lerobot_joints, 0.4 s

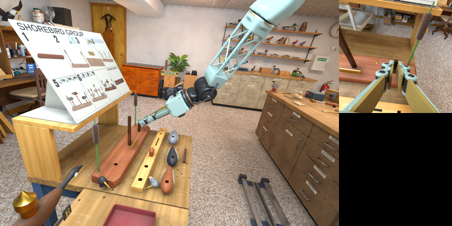R joints 37 63 86 116 33 -145, 1004 -524 891, 80 1 -60, 2 -100 0, 10. Torso joints 186. Camera 780 215 1254, 12 -92 -37, -98 -17 9
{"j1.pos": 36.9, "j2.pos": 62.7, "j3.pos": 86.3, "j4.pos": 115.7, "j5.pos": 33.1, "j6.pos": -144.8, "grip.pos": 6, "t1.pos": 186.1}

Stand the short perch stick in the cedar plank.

{"j1.pos": 36.9, "j2.pos": 62.8, "j3.pos": 86.3, "j4.pos": 116.0, "j5.pos": 33.1, "j6.pos": -145.1, "grip.pos": 0, "t1.pos": 186.1}
